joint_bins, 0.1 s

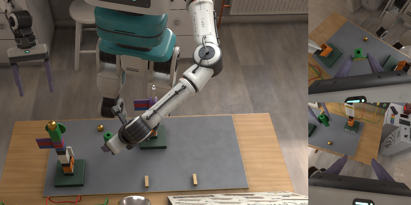R joints 81 85 -98 137 58 -52 37, 411 -265 161, 48 22 -85, 42 -91 0, 96. L joints 81 21 -103 58 125 -70 -91, 516 53 87, -25 -47 -85, -88 47 0, 58. Torso joints 387. Base. Camera 1122 341 1148, -61 -14 -78, -23 97 1

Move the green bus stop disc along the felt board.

128 128 128 128 128 128 128 191 136 132 125 139 122 138 156 99 128 128 128 128
